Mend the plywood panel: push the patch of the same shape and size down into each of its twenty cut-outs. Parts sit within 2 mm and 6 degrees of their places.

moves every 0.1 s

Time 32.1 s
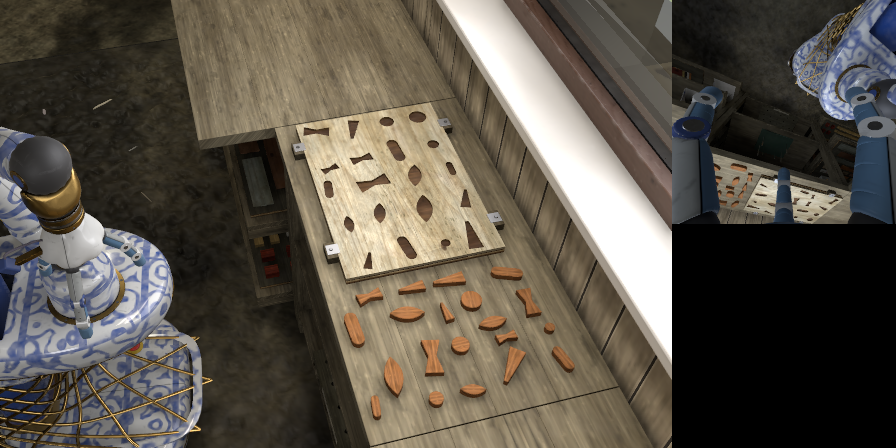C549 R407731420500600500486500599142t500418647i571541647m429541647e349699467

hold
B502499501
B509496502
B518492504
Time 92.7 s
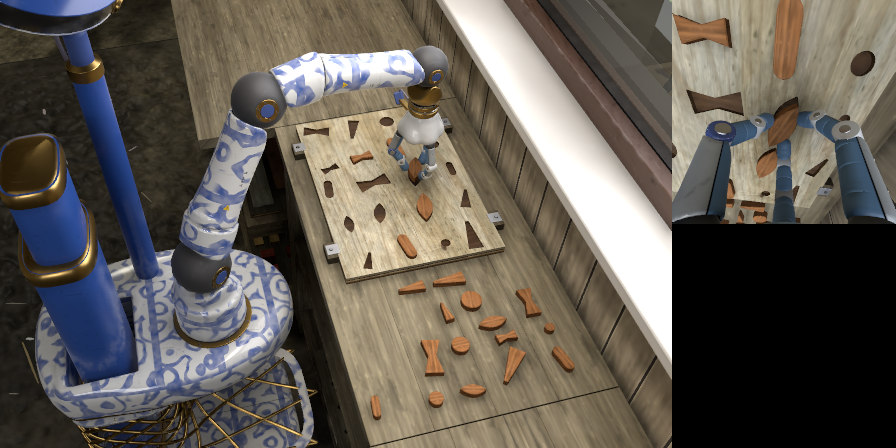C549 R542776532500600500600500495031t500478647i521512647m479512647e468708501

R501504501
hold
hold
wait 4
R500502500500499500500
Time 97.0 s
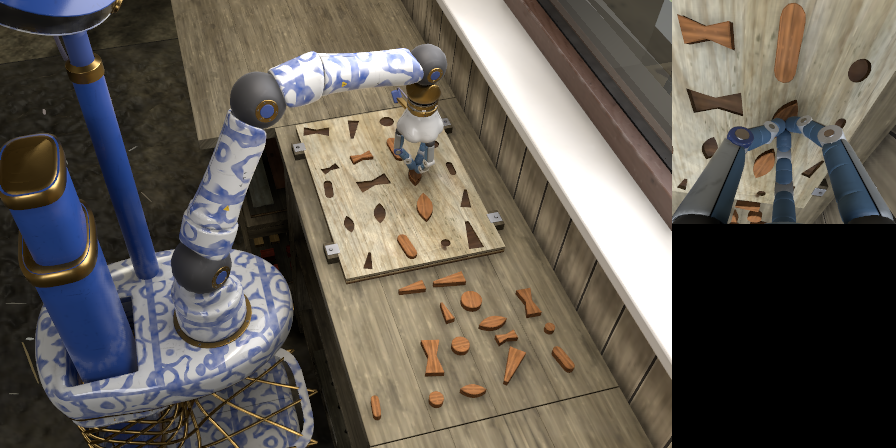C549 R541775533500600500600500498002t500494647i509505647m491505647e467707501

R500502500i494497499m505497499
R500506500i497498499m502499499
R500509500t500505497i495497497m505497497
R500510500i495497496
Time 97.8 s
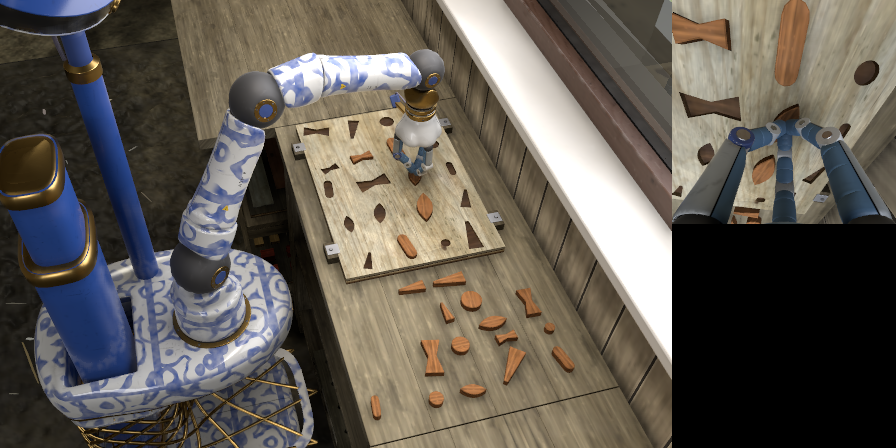C549 R541777533501600500600499498000t500496646i506505646m494505646e467707501

R502513500
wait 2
R502499496t500512493i485489489m515490489
R503487490t500501497i495496495m505496495
R503484477t500488500i508503500m492503500
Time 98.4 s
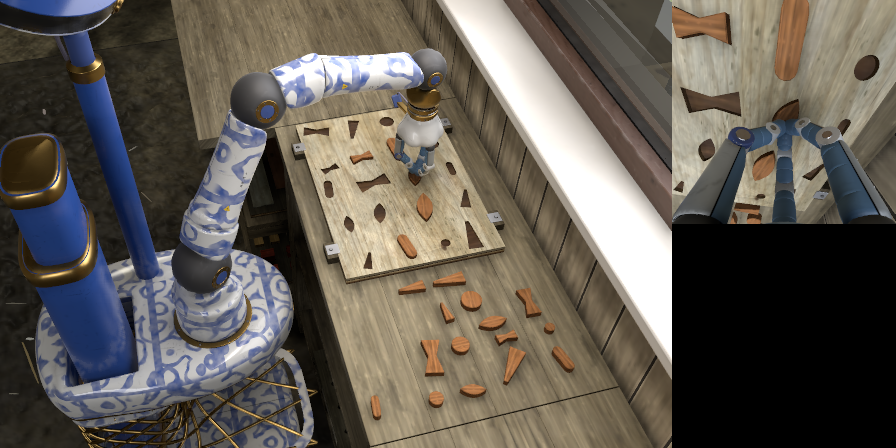C549 R542775531501600500600499498000t500495646i506505646m494504646e467707500

R504489465500501500500t500484501i512506501m488506501
R506496457500502500500
R506498453500502500500
R505498452500502500500t500498500
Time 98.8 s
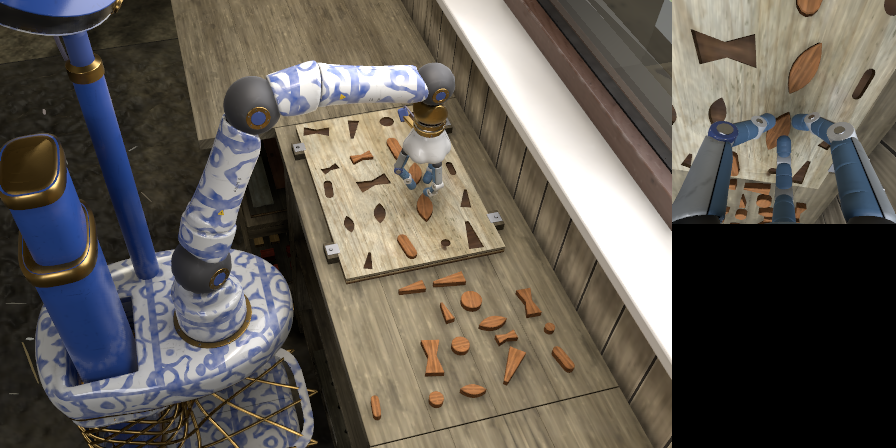C549 R543773516501600500600499496022t500480647i516510647m484509646e465704492

R506499452500502500500
R506500452499502500500
R506500452499502500500
R505499451e503499492
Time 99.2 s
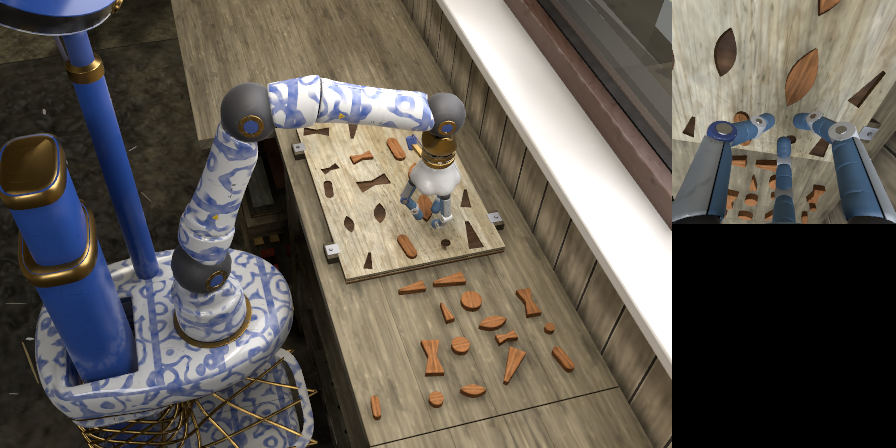C549 R546773493501600500600499493026t500479647i518510647m482510647e465702486

R505500451500502500500
R506500453
R506500452499502500500
R506500452499502500500
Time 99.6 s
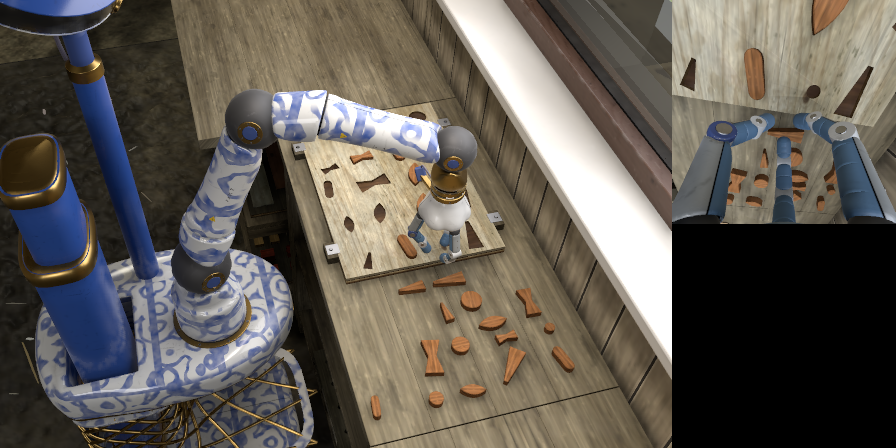C549 R548772471500600500600500491026t500479647i518510647m482510647e468702482

R506501452499502500500
R506504453500502500500
R505506456500502500500
R504509465499502500500
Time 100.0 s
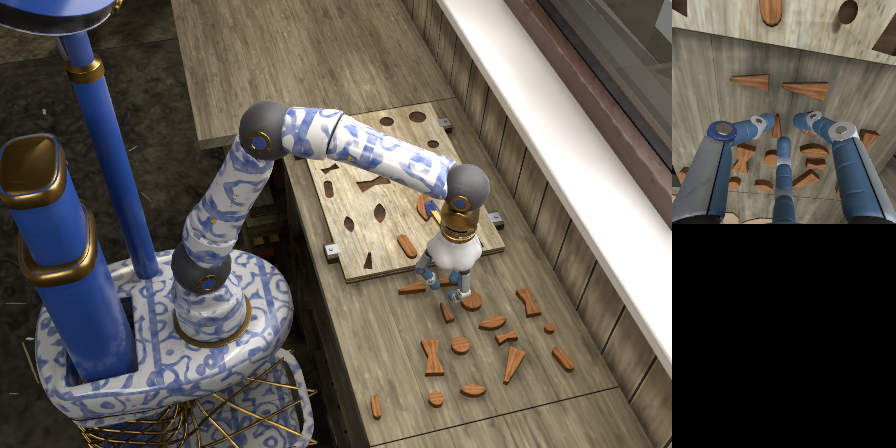C549 R550774453500600501599500488026t500479647i518510647m482510647e474704478

R502511476499502500500
R501511487499502500500
R501508495500502500500
R500504499
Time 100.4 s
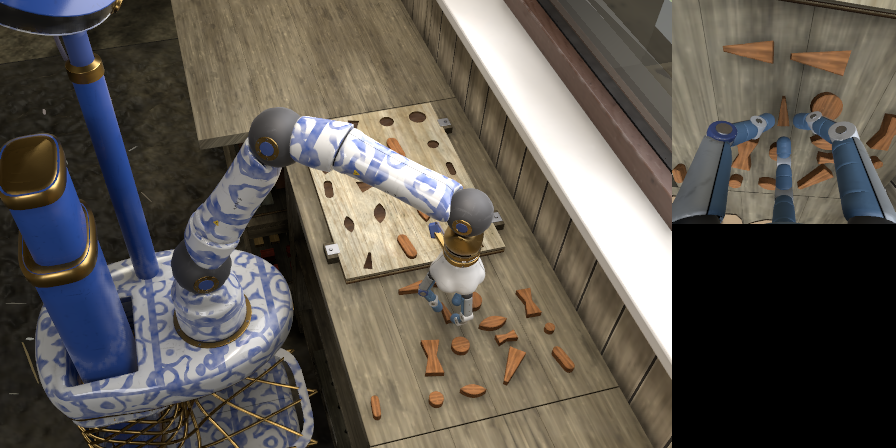C549 R551778444500600500599500485026t500479647i518510647m482510647e478706476

hold
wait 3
R500500500
hold
hold
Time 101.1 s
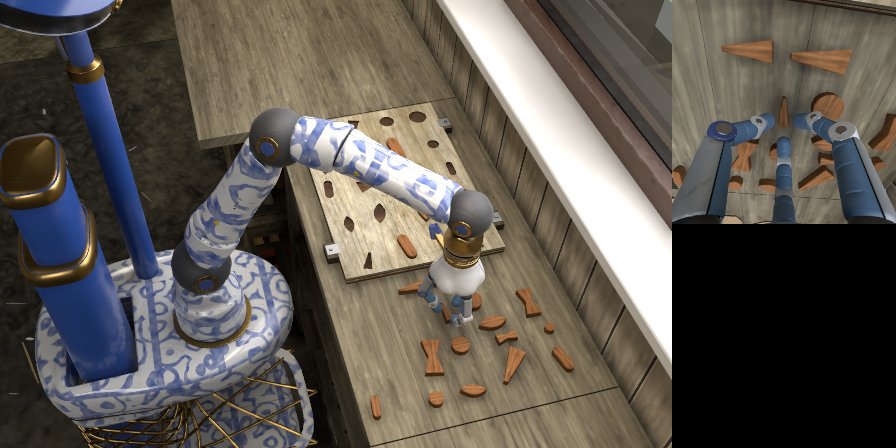C549 R551779444500600500599500484026t500479647i518510647m482510647e478706476

R500507500
R500513500
R500511500
R500506500
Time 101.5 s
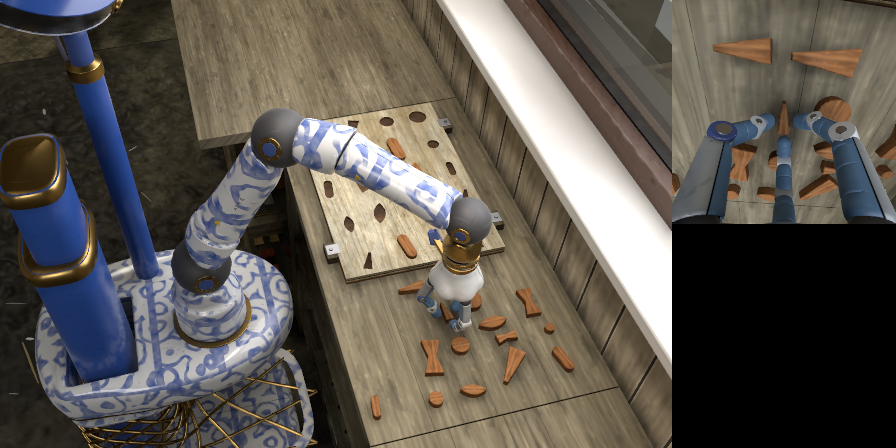C549 R551783444500600500599500485026t500479647i518510647m482510647e478706476

R500503500
hold
hold
Rt500507500i494496500m505497500
hold
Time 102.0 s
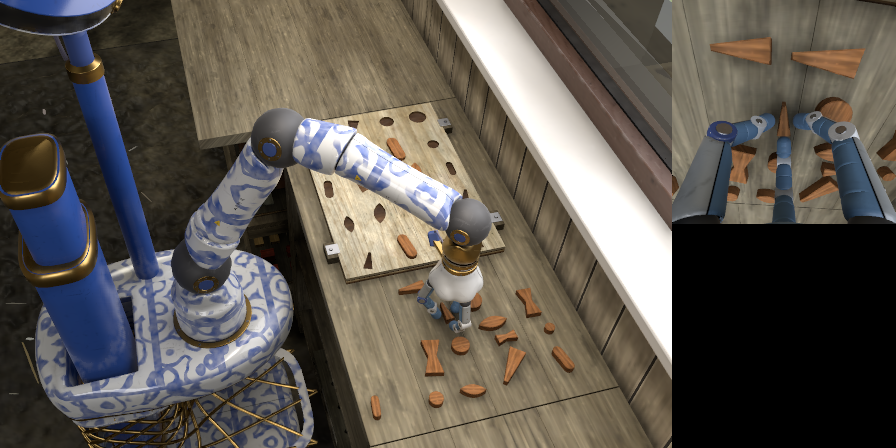C549 R551783444500600500599500485024t500480647i517510647m482510647e478706476

hold
hold
Rt500502500i497499499
Rt500503499i496498498m502499499
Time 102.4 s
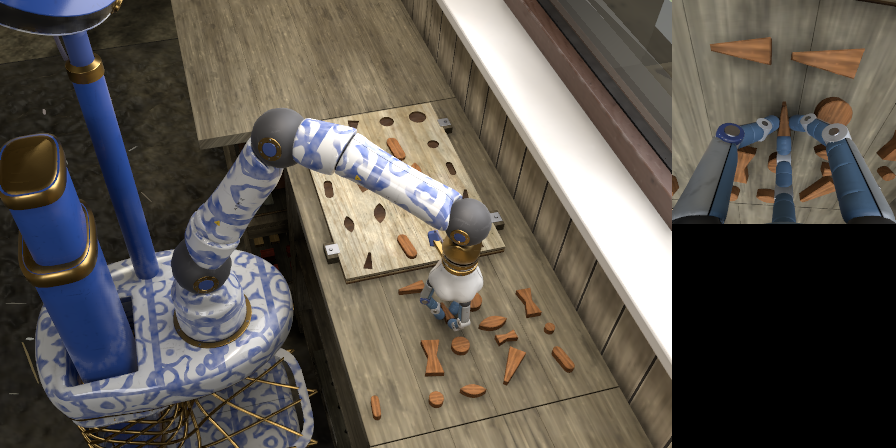C549 R551783444500600500599500484014t500486647i513508647m486508647e478706476

Rt500504499i495498498m503499499
Rt500504498i495497497m504498498
Rt500504497i494496496m505498498
Ri494495496
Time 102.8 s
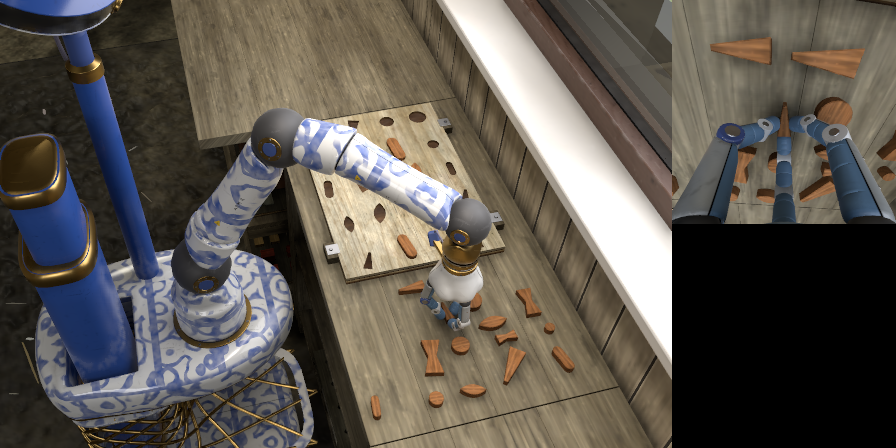C549 R551783444500600500599500484013t500487646i512507646m486508647e478706476

hold
hold
R500490500
R498481501500501500500
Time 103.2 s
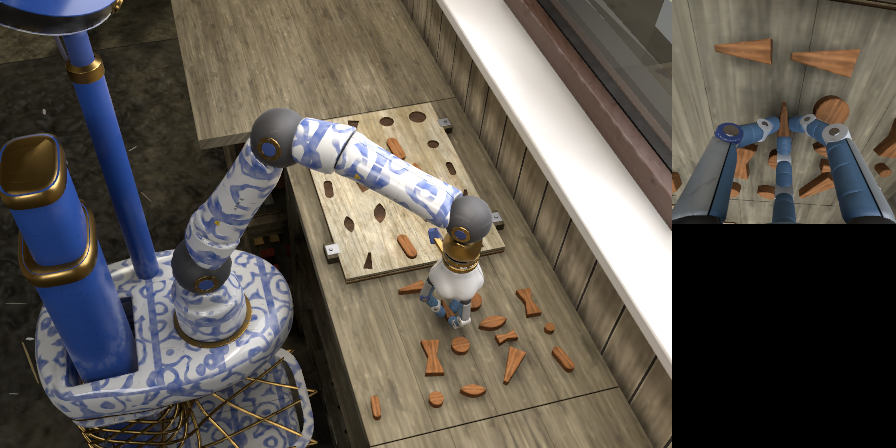C549 R551782444500600500599500484013t500486646i512507646m486508647e478706476

R489478508500505500500
R479480517500509500500
R468485525500511500500
R462492529500511500500
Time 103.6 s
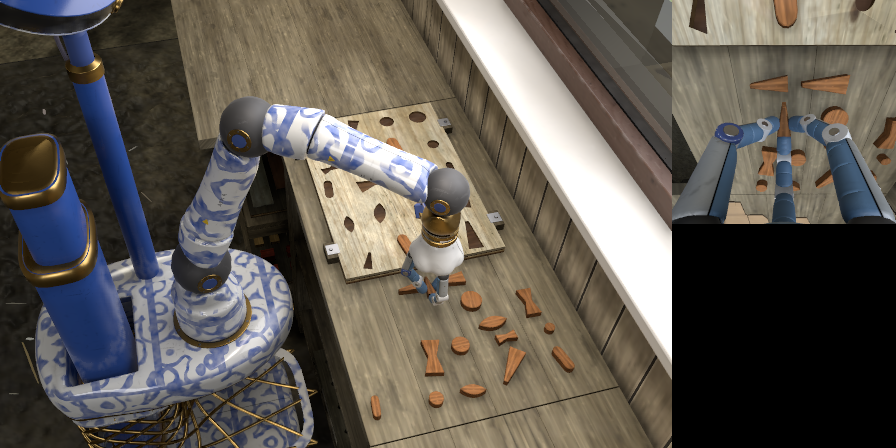C549 R540773452501600500596499471013t500486646i512507646m486508647e466701476

R459496531500511500500
R459499532500511501500
R461501531500511501500
R464504528500511501500
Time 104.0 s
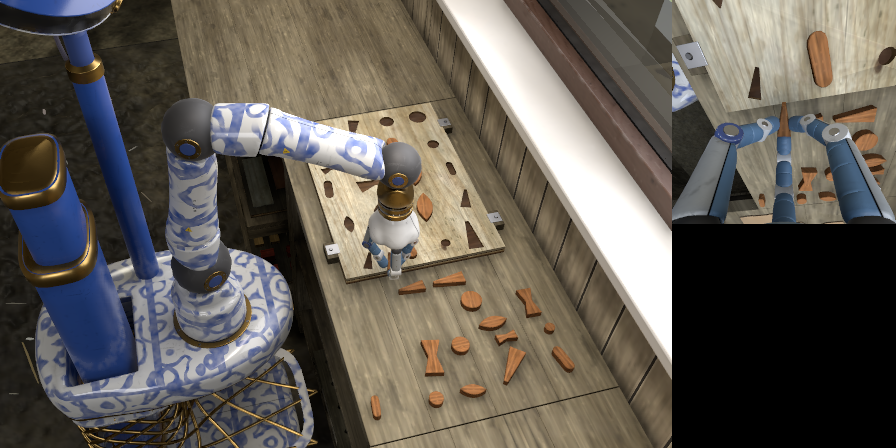C549 R523774466501600500590499456013t500486646i512507646m486508647e445696469

R471506522500511501500
R479508516500511501500
R488508509501509501500
R495507504501505501500
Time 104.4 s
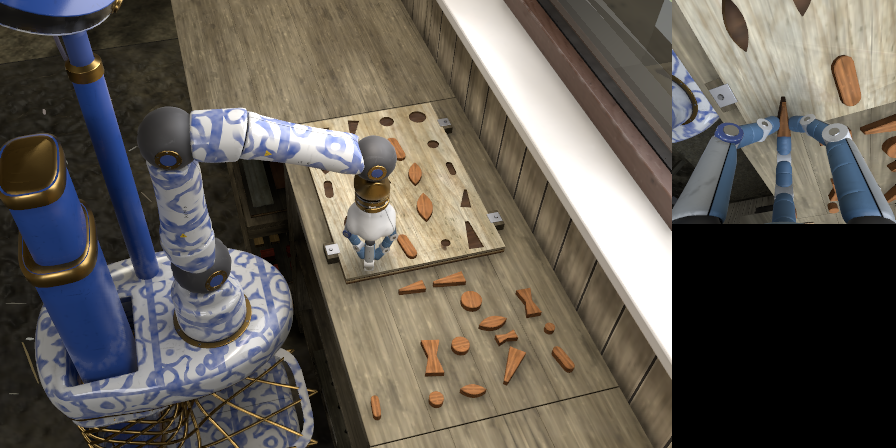C549 R515777472501600500583499444013t500486646i512507646m486508647e437695463

hold
R499501501500501500500
hold
hold
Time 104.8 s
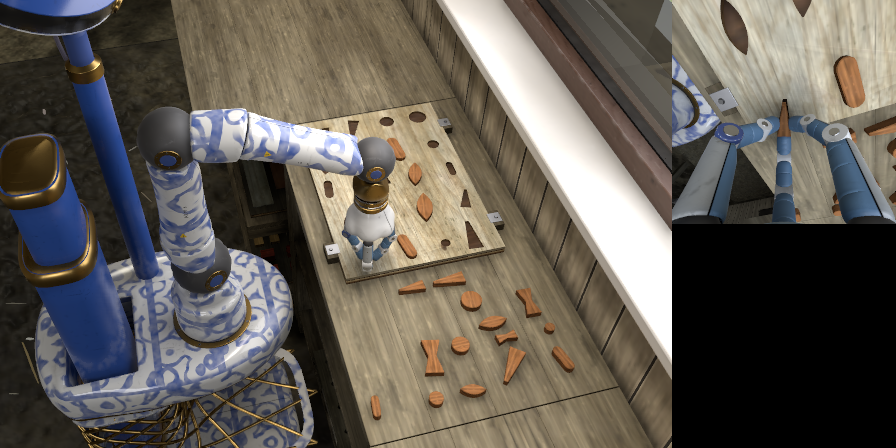C549 R515778472500600500582500442013t500486646i512507646m486508647e437695463

hold
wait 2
R501503499499501500500
R501505499
R500505500
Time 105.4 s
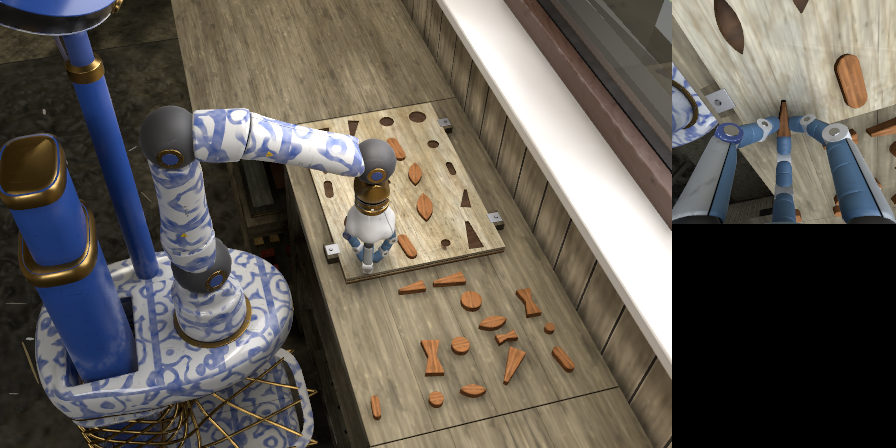C549 R515779472500600499581499442013t500486646i512507646m486508647e438695464

R499505500
R500504500
R500503500
R500504500t500500501i500500501m500500501
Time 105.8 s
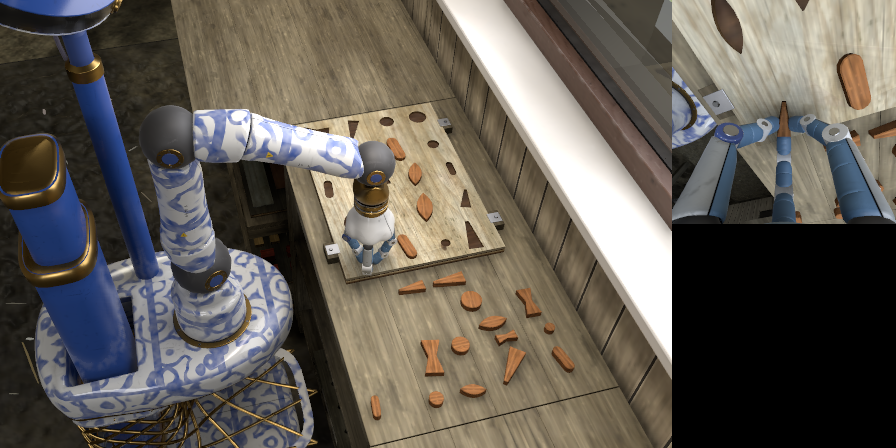C549 R515780472501600499581499442012t500486646i512507646m487508646e438695464

Rt500500502
R500503500500500501500i500500502
Rt500501503
Rt500500502i499499501
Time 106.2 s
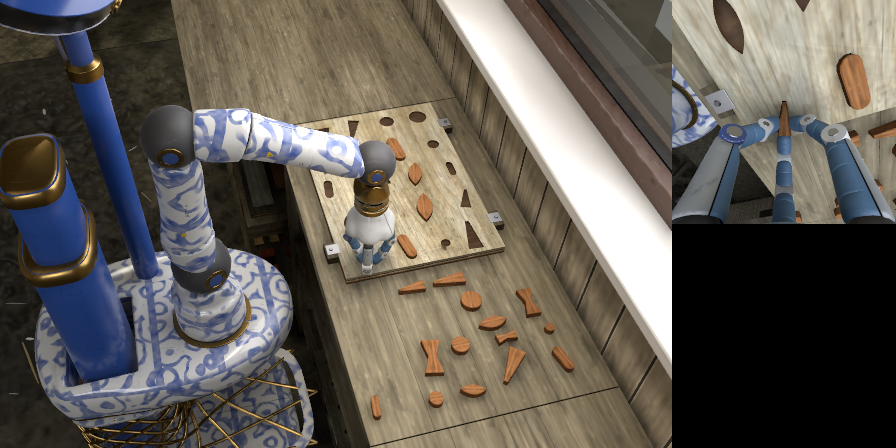C549 R515780472500600499581499442013t500487648i512507647m486508647e438695464

Rt500500501m501499499
R501505500t500499499i500499499m501499499
R501503500
R500501500t500499500i501500500m499500500
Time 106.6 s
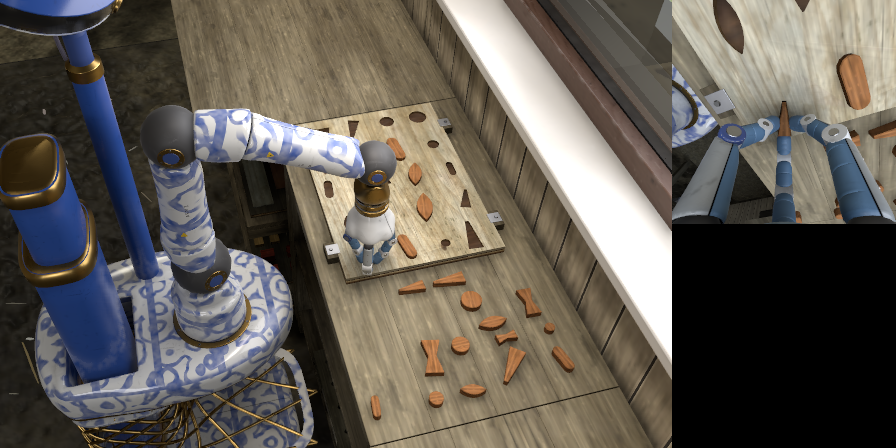C549 R515780472500600499581500442014t500486647i512508647m486508647e438695464

R500500500i501501501m499501501
Rt500498500i502501500m498502500
R500499500t500497500i503502500m497502500
R500498500t500493500i506503500m495503500
R500491500t500493500m496502500
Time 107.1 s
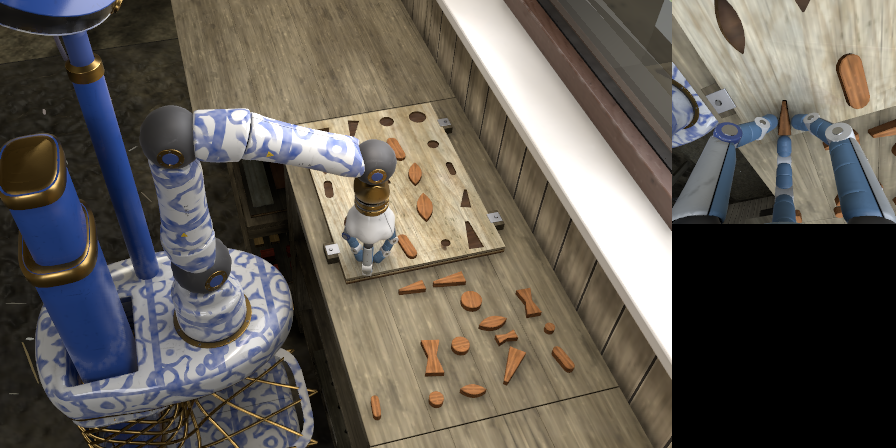C549 R515779472500600499581500442024t500481648i517510647m482511648e438695464

R501486500t500496499i503501499m499500499
R500490500m501499499
Rt500501499i500500499
R500499500
hold
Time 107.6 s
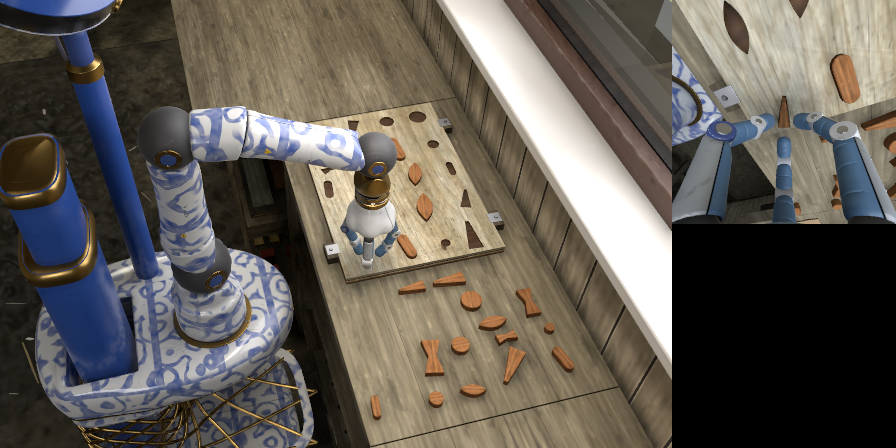C549 R515775472500600499581499442026t500479647i518511646m482511647e437695464

Rt500503500i498499500m503498500
R500499501t500505500i496498500m505497500
R500498503t500505500
R500499503t500505500i496498500m505497500
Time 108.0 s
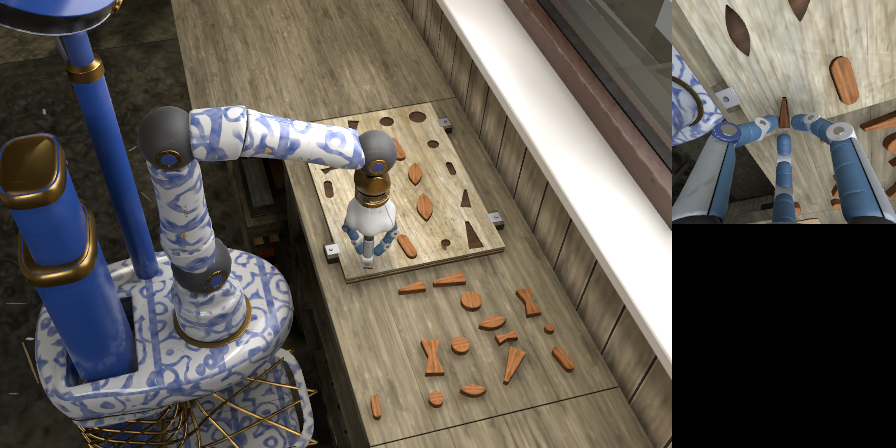C549 R515775473500600499581500442018t500483647i515509646m485508647e437695464

R501500502t500505500i496497500m505497500
R501500502t500505500i496497500m505497500
R500500503t500505500i496497500m505497500
R500501502t500505500i496498500m505497499
